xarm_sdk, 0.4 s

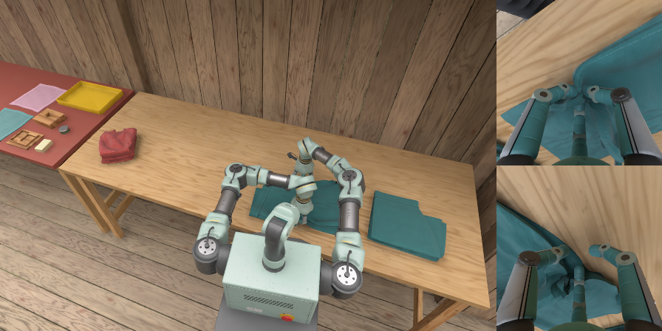R 634 -63 26, 5 -1 -100, 47 -88 3, 35, tips 0 -26 146, 22 13 147, -22 13 147. L 401 -71 28, -1 0 -100, 9 100 0, 5, tips 0 12 143, 7 -3 142, -10 -5 143. Base. Camera -390 -35 1226, 66 16 -74, 20 -98 -3
right.set_servo_cartesian([634.0, -63.4, 25.7, 178.0, -2.4, 28.1])
right.set_gripper_position(210)
right.move_thumb(0.0, -25.5, 146.4)
right.move_index(22.2, 12.9, 146.9)
right.move_middle(-21.9, 12.9, 146.8)
left.set_servo_cartesian([401.0, -71.2, 28.1, -179.9, -0.3, 174.6])
left.set_gripper_position(28)
left.move_thumb(0.0, 12.0, 143.3)
left.move_index(7.3, -3.4, 141.9)
left.move_middle(-9.9, -5.0, 143.2)
base.move(0.0, 0.0, 0.0)

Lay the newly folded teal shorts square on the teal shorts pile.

right.set_servo_cartesian([633.5, -65.1, 20.6, 178.1, -2.5, 28.0])
right.set_gripper_position(254)
right.move_thumb(0.0, -28.8, 146.4)
right.move_index(25.6, 15.0, 146.9)
right.move_middle(-25.2, 15.0, 146.8)
left.set_servo_cartesian([401.0, -71.4, 28.0, -180.0, -0.3, 174.6])
left.set_gripper_position(91)
left.move_thumb(0.0, -8.9, 130.3)
left.move_index(-16.3, 9.2, 122.6)
left.move_middle(16.7, 9.9, 122.1)
base.move(0.0, -0.1, 0.0)
